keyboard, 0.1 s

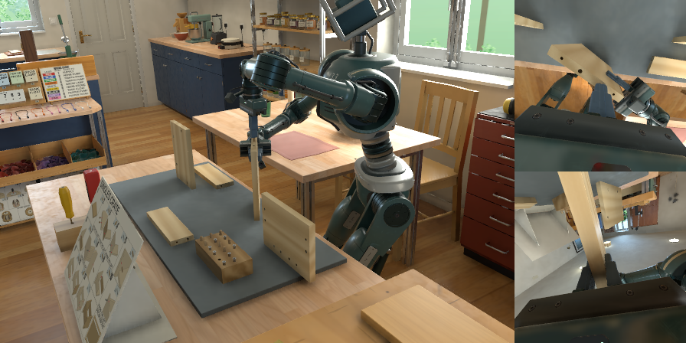R -35 547 1509, -1 1 -100, 100 0 -1, 18. L -34 455 1486, -2 100 0, -41 0 91, 0. Base. Camera 737, -2 37 93, 100 5 0

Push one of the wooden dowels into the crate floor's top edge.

R> x17 L> r4
